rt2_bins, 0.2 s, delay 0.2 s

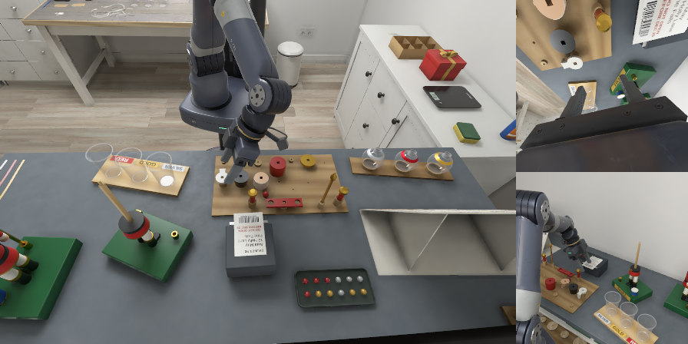R 471 218 160, 25 -38 -89, 89 44 6, 65. Base. Camera 839 378 667, -59 -13 -79, -25 97 3

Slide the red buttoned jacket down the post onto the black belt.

0 103 149 122 128 130 101 104 128 128 128
